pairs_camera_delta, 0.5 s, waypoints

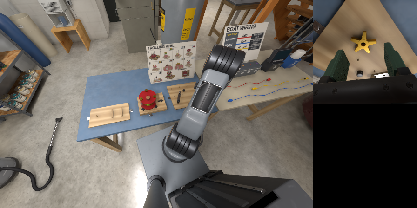R 326 -81 820, 0 53 85, -34 80 -49, 67. Base. Head -22 58. Camera 1536, 0 -53 -85

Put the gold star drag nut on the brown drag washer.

position x=+0 y=+21 z=+36 rotation rx=-0.1 ry=+0.2 rz=+0.4 | base forward=+0 left=+0 turn_left=+0.0
